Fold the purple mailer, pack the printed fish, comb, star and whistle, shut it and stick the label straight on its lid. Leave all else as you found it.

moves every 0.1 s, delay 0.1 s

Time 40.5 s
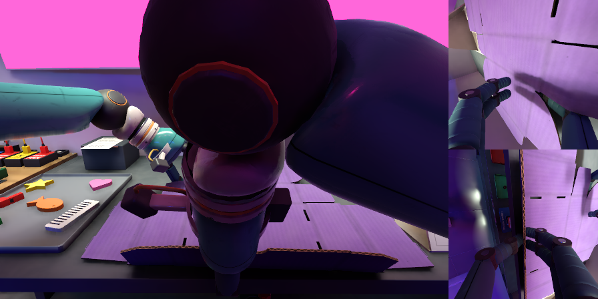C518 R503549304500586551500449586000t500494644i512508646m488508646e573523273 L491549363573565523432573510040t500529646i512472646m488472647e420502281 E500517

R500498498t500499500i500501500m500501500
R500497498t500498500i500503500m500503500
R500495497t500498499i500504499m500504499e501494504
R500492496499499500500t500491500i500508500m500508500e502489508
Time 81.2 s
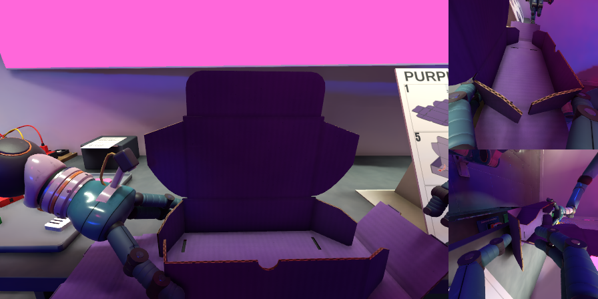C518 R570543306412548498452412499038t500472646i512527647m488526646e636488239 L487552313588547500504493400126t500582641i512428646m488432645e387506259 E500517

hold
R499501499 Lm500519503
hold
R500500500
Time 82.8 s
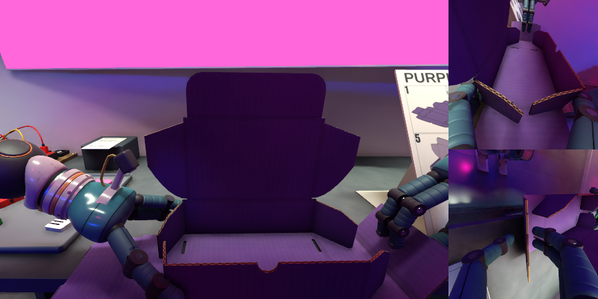C518 R563552314442582498419442498029t500477646i512523647m488522647e630484251 L487552313588547500504493400126t500583641i512428646m488433645e388506259 E500517

hold
R500500500
hold
hold
hold
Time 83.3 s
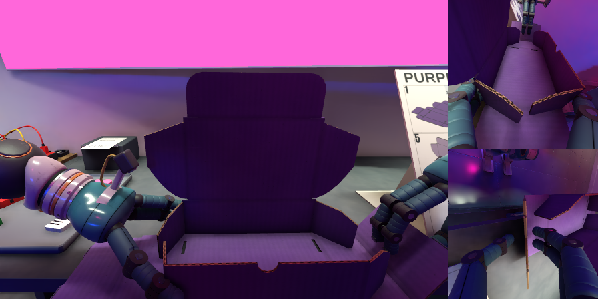C518 R562553313446584498416446498030t500476646i512523647m488522647e630484252 L487552313588547500504493400126t500583641i512428646m488433645e388506259 E500517

Rt500505500i500494500m500495500
hold
Rt500505500i500494500m500495500
Rt500505500i500494500m500495500
Rt500505500i500494500m500495500
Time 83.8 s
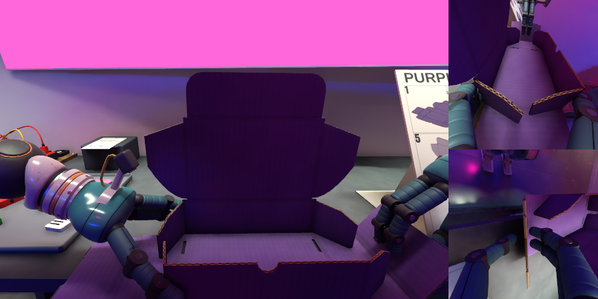C518 R562553313446584498416446498019t500481646i512517647m488518647e630484252 L487552313588547500504493400126t500583641i512428646m488433645e388506259 E500517

Rt500505500i500494500m500495500
Rt500505500i500494500m500495500
Rt500505500i500494500m500495500
Rt500505500i500494500m500495500
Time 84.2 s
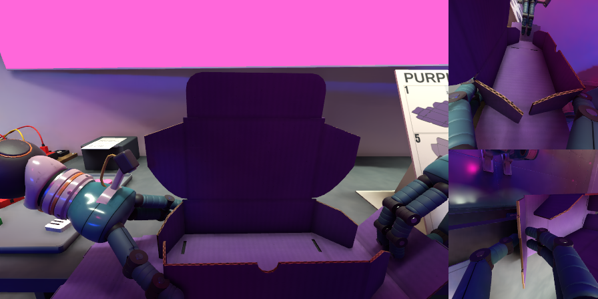C518 R562553313446584498416446498007t500487646i512510647m488512647e630484252 L487552313588547500504493400126t500583641i512428646m488433645e388506259 E500517

Rt500505500i500494499m500495500
Rt500503500i500499499m500494500
Rt500506497i500494497m500496498
Rt500515491i500486493m500490494
Rt500524486i500479490m500483490
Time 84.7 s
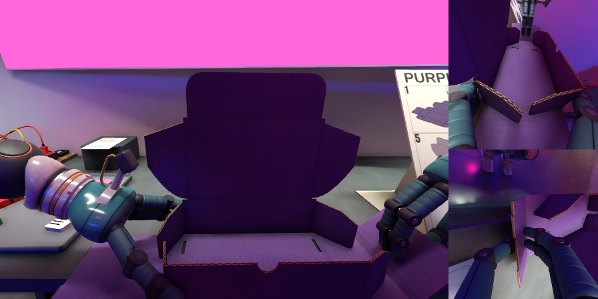C518 R562553313446584498416446498000t500490646i512508647m488508647e630484252 L487552313588547500504493400126t500583641i512428646m488433645e388506259 E500517

Rt500524485i500478489m500481490
Rt500523486
R501500500m500482491
R500500500500500498500
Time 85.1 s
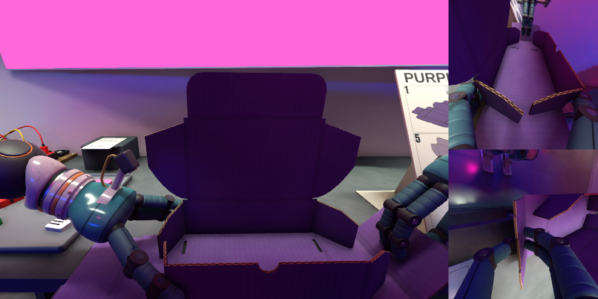C518 R562553313446584498416446498000t500492645i512507647m488507646e630484252 L487552313588547500504493400126t500583641i512428646m488433646e388506259 E500517

R493498499500499483500
R485495498500499464500
R481496499501500455500e461481551
R480499500502500453500
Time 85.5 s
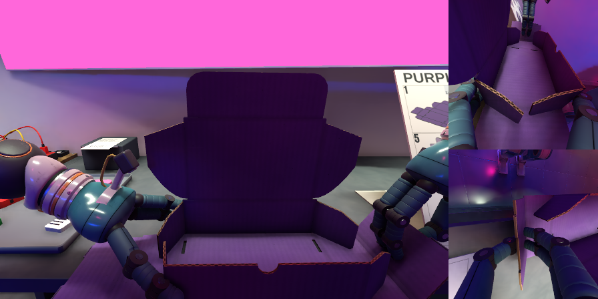C518 R560552313469595498405469497000t500492645i512507647m488507646e625480260 L487552313588547500504494400126t500583640i512428646m488433646e387506259 E500517

R482501501502500457500
R485502501502500466500
R488499501501500476500
R490494500501500485500
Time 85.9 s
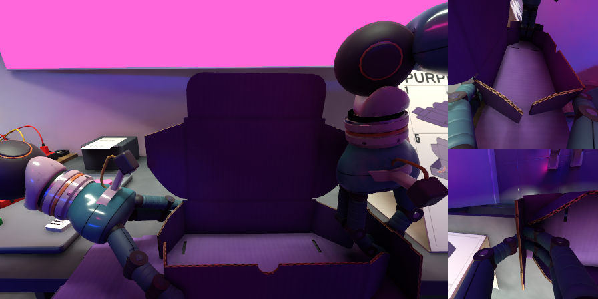C518 R554551313529596501404529497000t500492644i512506647m488506646e602478281 L487553313588547500504494400126t500583640i512428646m488433645e388506259 E500517

R490489499501499492500
R488487499500499496500
R488489499
hold
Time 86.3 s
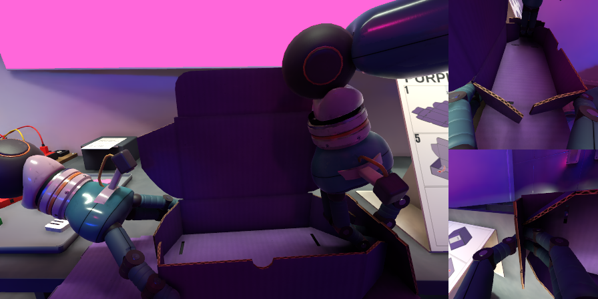C518 R551547313544590502410544498000t500491645i512505646m488505646e592476285 L486552313588547500503493400126t500585640i512428646m488433645e387506258 E500517

Ri500482491m500485492
hold
hold
R499506499
R503511499499500503500
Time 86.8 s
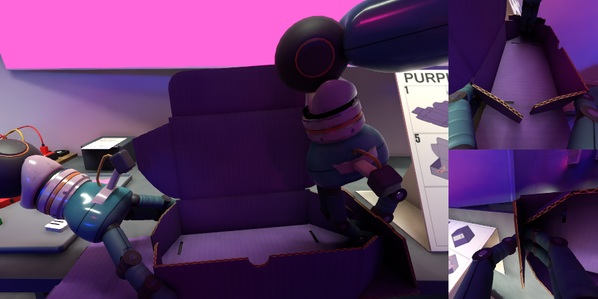C518 R550546313545589502411545498000t500490645i512504646m488505645e591476286 L486553313588547500503493400126t500585639i512428646m488433645e387506258 E500517

R506513499499500506500
R508511500500499508500
R510508500500499514500
R512504500499500522500
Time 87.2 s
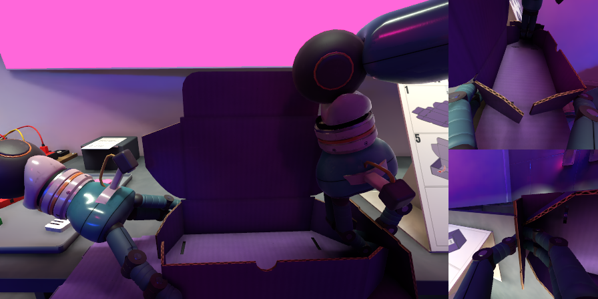C518 R553551313538592501408538497000t500491645i512505647m488505646e596478283 L487552313588547500504493400126t500584640i512428646m488433646e388506258 E500517

R516502499498500533500e556497461
R519502499498500542500e561499449
R520504499498500545500
R519504499498500541500t500524486i500480489
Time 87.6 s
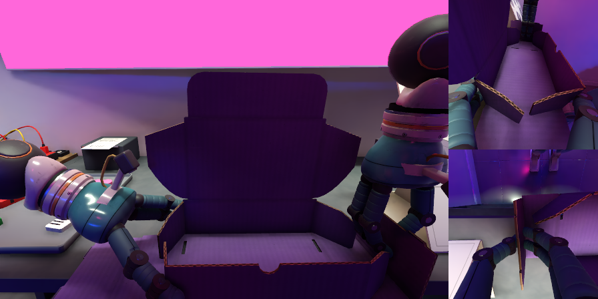C518 R557551313493600499400493497000t500491645i512505647m488506646e618477268 L487552313588547501504494400126t500584640i512428646m488433645e388506258 E500517

R513502501500501526500
R506500502501501510500
hold
hold
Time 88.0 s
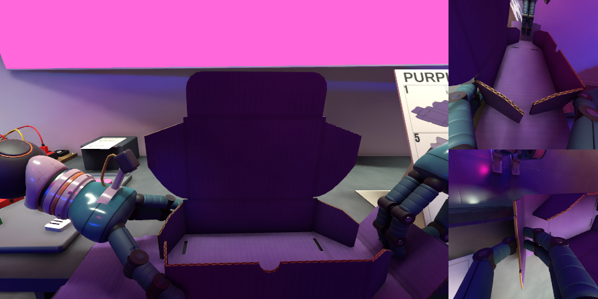C518 R561552313454589498411454498000t500492645i512506647m488506646e628481255 L488552313588547500504493400126t500584640i512428646m488434646e388506259 E500517

R502501500500500501500t500519490i500485492m500488494
R503501500t500507497i500495498m500496498
R503499500t500499500i500501500m500501500
R504496500500500500500t500498500i500502500m500502500
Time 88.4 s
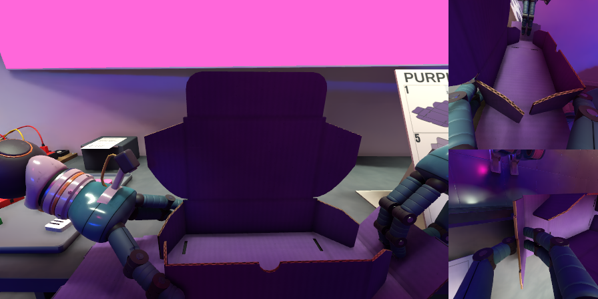C518 R562552313453588498412453498000t500491645i512507647m488507646e629481255 L488552313588547500504493400126t500584640i512428646m488434646e388506259 E500517

R506491500t500497500i500502500m500503500
R508484500t500496499i500503499m500503499
R511472498499501500500t500487500i500514499m500512500
R511465496498505501500
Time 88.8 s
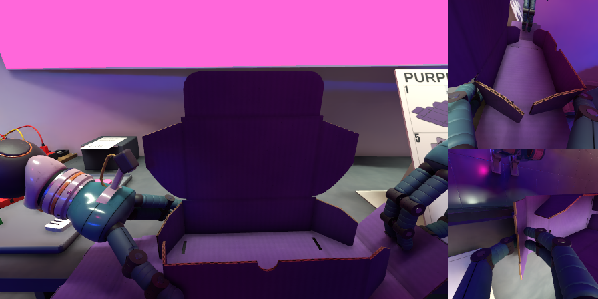C518 R564548313453588498412453498005t500487645i512509647m488510646e630479253 L487552313588547500504493400126t500584640i512428646m488433646e388506259 E500517

R504471493493517502500i500510500m500510501
R495483491487528503500t500498500e506484489
R489492491484534504500
R487497491484535504500
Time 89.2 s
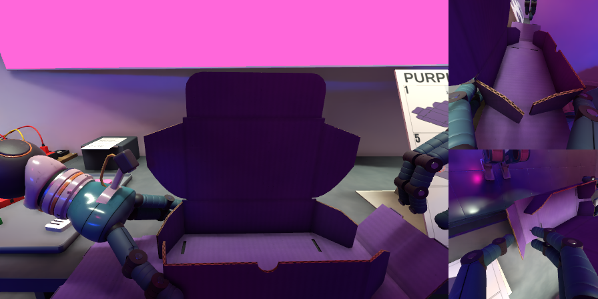C518 R566536311451587501415452523028t500476645i512522646m488521646e633471248 L487552313588547500504493400126t500584640i512428646m488434646e388506259 E500517

R487499490484535504500
R487499491485535504500
R487499491485535504500
R486499491484535504500
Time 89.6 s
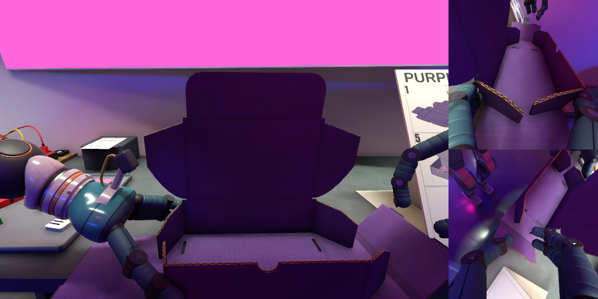C518 R560535307448585508444459572028t500477645i512522647m488522647e635468245 L487552313588547500504493400126t500584640i512428646m488434646e388506259 E500517

R486499491484535504500
R487499492486532504500e500492499
R492499495491521503500
hold
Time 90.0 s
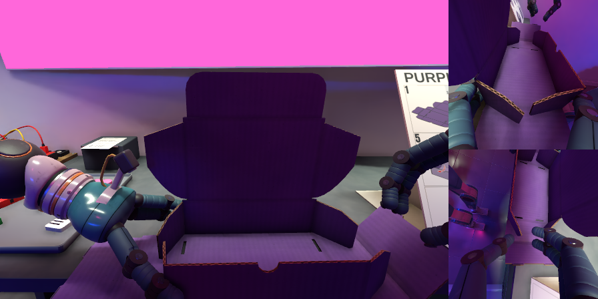C518 R554535303449585515490477597028t500477645i512522647m488522647e635465244 L487552313588547500504493400126t500584640i512428646m488434646e388506259 E500517

hold
R500500500
hold
R500502500
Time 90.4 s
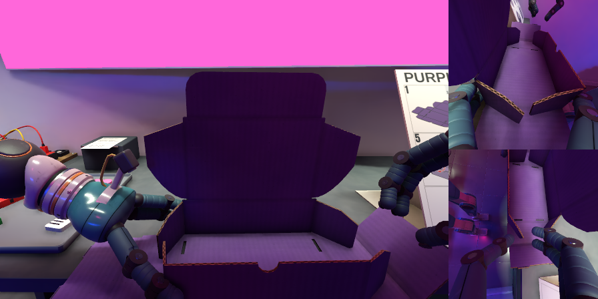C518 R554535303450585516497479598028t500477645i512522647m488522647e635465244 L487552313588547500504493400126t500584640i512428646m488434646e388506259 E500517

R499510499502500500500
R498520499504500500500
R497526501
R496526503
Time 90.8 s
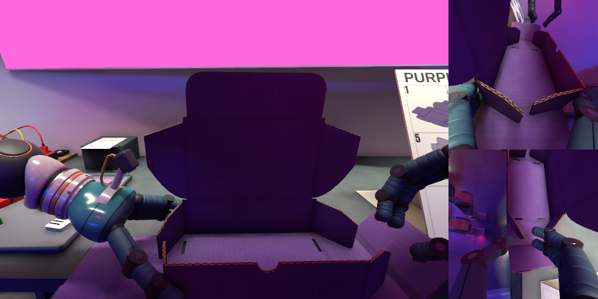C518 R553540303450584519497476597028t500477645i512522647m488522647e635467244 L487552313588547500504493400126t500584640i512428646m488434646e388506259 E500517

R492518510
R487510517500499500500
R482503519501497500500
R477499517502494499500
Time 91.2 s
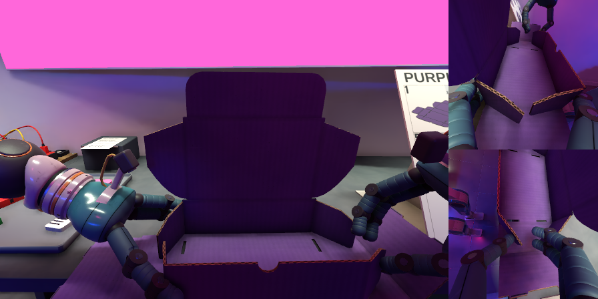C518 R549547308449584518495476597028t500477645i512522647m488522647e632473250 L487552313588547500504493400126t500584640i512428646m488434646e388506259 E500517

R474497511505487498500
R471496505507480498500
R471496499504477499500e483505522
R474497496500478500500t500502500
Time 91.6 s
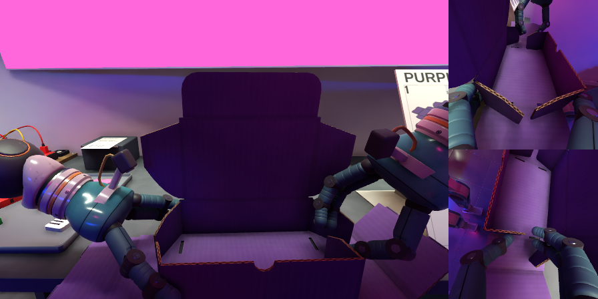C518 R538546311448585512473470592030t500475645i512522647m488522647e626478259 L486552313588547500504493400126t500584640i512428646m488433645e387506258 E500517

R481498495498484500500
R487499494498491500500t500502500
R493499496500496501500
R501500499500501501500
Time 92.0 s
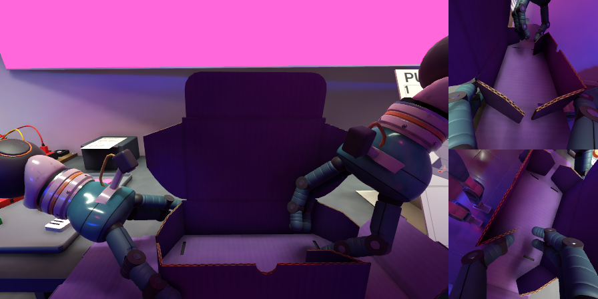C518 R531546309447585500455472585028t500477645i512522647m488522647e620480266 L487552312588547500503493400126t500584640i512428646m488434646e388506259 E500517

R515501504501513500500t500501501
R528501507502524501500 Lt500490505m500515503
R537499502499527502500t500499500
R540495497494523502500
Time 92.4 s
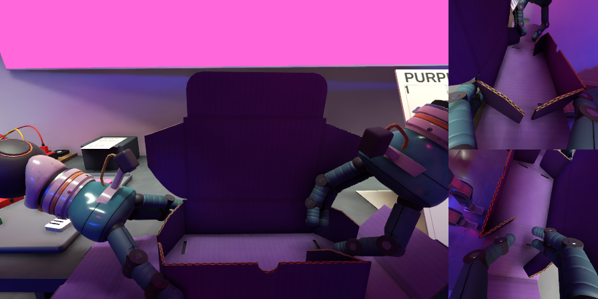C518 R539546311448584513476470592027t500478646i512522647m488522647e625478261 L487552313588547500504493400126t500584640i512428646m488434646e388506259 E500517

R535488501495515501500
R525484509498507501500 Lt500492504m500517503
R517495518499503500500
R511509522499502500500
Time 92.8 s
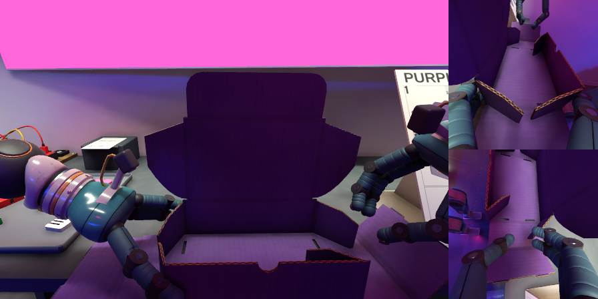C518 R553541314449584519495475597028t500477646i512522647m488522647e632472251 L487552313588547500504493400126t500583641i512428646m488433646e388506259 E500517

R504519516e494510510
R498522506e495509508
R493516496
R489509488500501500500
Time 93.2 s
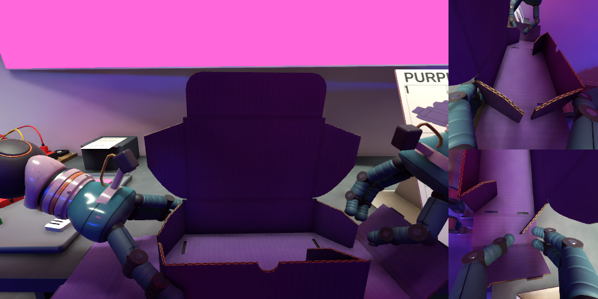C518 R553549319449584519497476597028t500477646i512522647m488522647e629475254 L487552313588547500504493400126t500584640i512428646m488433646e388506259 E500517

R484503484497504499500
R479500483494508498500
R474498487489513499500
R471497492485517501500i500497500
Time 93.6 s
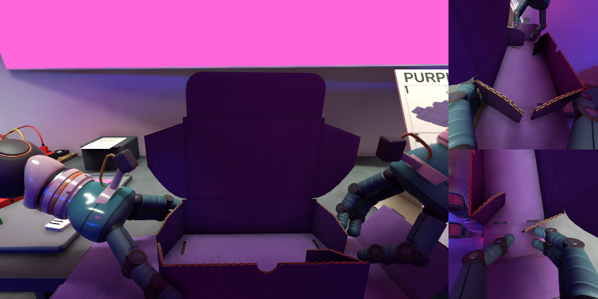C518 R546550312453586518505482598029t500477646i512524647m488522647e628476256 L487552312588547500503493400126t500584640i512428646m488434646e387506259 E500517

R472497497488521503500
R475498501493523504500
R481500503496518504500
R486500504498510503500
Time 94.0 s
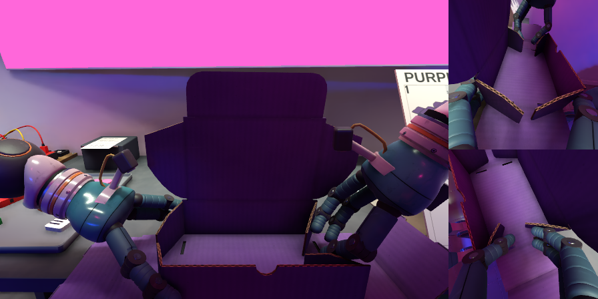C518 R535549311454587519535498594026t500478645i512521647m488522647e623478262 L487552312588547500503494400126t500584640i512428646m488434646e388506259 E500517

R494500503500505502500
R500499500501501500500e500496500
R507495497501495499500t500498500
R511489497502490498500
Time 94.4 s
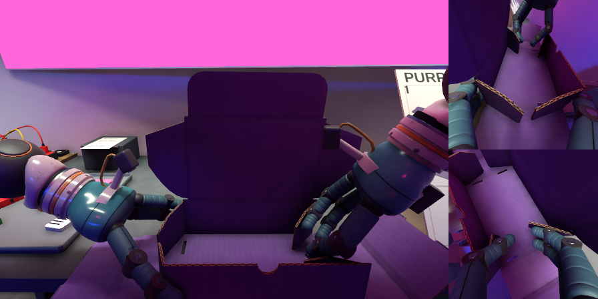C518 R533549312454586521540499592027t500478645i512521647m488522647e622479264 L487552313588547500503494400126t500584640i512428646m488434646e388506259 E500517

R514482497502487497500i500501499
R517476496503485497500
R525475493507483498500t500501500i500501500
R532479490509483499500
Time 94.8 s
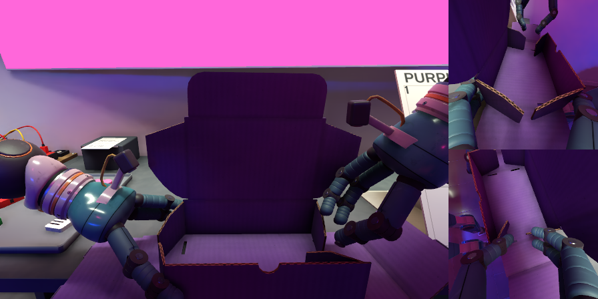C518 R540540310453587516520494598029t500476645i512521646m488522647e625473260 L487552313588547500504493400126t500584640i512428646m488434646e388506259 E500517

R534485489510484500500
R529491490509485501500
R517496494505491500500
R505499499502497500500
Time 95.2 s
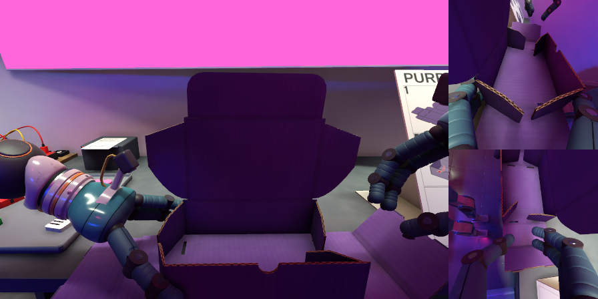C518 R553534306450585516498480598028t500477645i512522646m488522647e633466247 L487552313588547500504493400126t500584640i512428646m488434646e388506259 E500517

R500500500
hold
R499500500501497499500
R491501501505480497500
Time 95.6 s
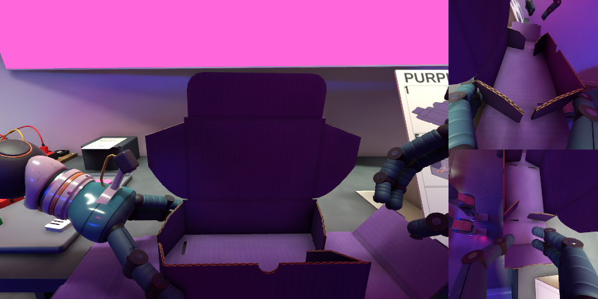C518 R554534305449585516497479598028t500477645i512522646m488522647e634466245 L487552313588547500504493400126t500584640i512428646m488434646e388506259 E500517

R482501502510461495500
R478501502513453495500e484512530
R477500502514452495500
R477500501514452495500
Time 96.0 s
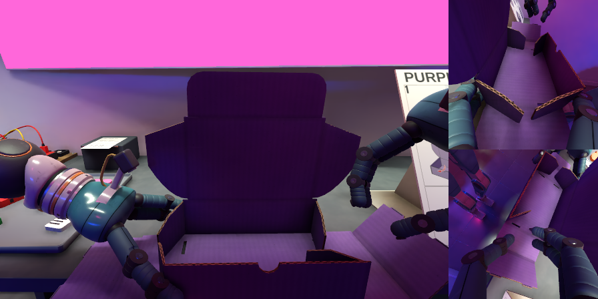C518 R546534306450587501444468577028t500477645i512522646m488522647e630469254 L487552313588547500504493400126t500584640i512428646m488434646e388506259 E500517

R477501502514452494500
R477505502514452494500
R477509501513452495500e469507530
R478518500512455495500
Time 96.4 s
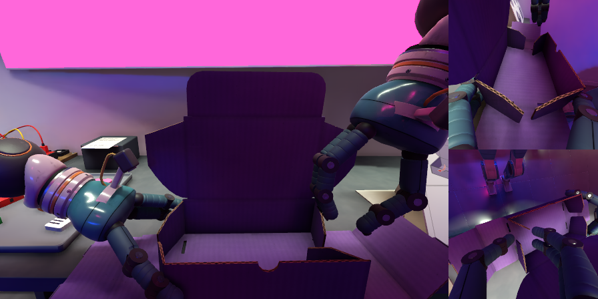C518 R536536306463592486407464512028t500477645i512522646m488522647e619475268 L487552313588547500504493400126t500584640i512428646m488434646e387506259 E500517

R481527500511461495500
R489533500507476497500
R497530501504491499500
R505518503503498501500
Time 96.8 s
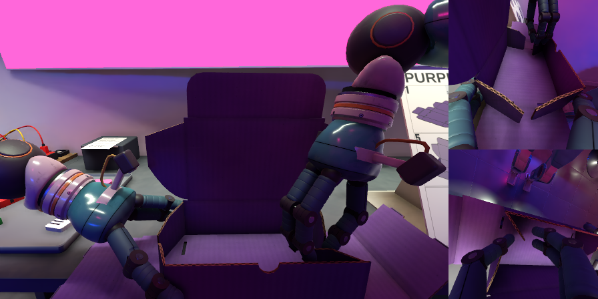C518 R530548306475596483411471465028t500477645i512522646m488522647e607481277 L487552313588547500504493400126t500584640i512428646m488434646e388506259 E500517

R508506505504500501500
R510500507505505500500
R511500507505510500500
R512500506504513500500
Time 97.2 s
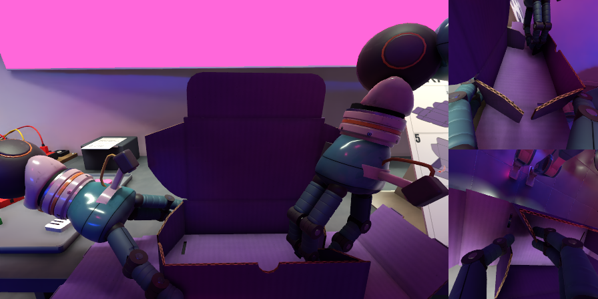C518 R533551308474596491410473466028t500477645i512523647m488522647e609483275 L487552313588547500504493400126t500584640i512428646m488434646e388506259 E500517

R514500507503515499500
R515500506501515499500e510493493 Lt500485507i500507504m500523502
R515500505498514500500i500496499
R513500503497511500500i500498500 Lt500483507i500507504m500501501
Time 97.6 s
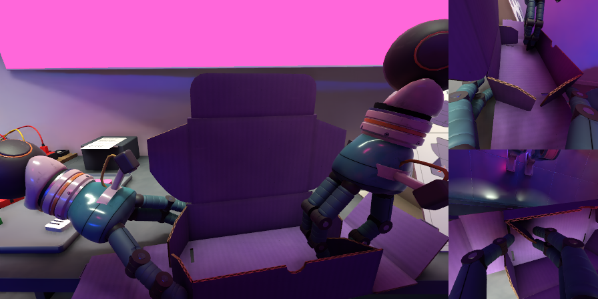C518 R540551311474597499404475486029t500477645i512523647m488522647e614481271 L487552313588547500504493400119t500575645i512430648m488449648e388506259 E500517

R510500502498508500500 Lt500487503i500506501m500503499
R506501501499504500500 Lm500496500
R502500500 Lm500502499
R499494499 Lt500497499i500502499m500492500
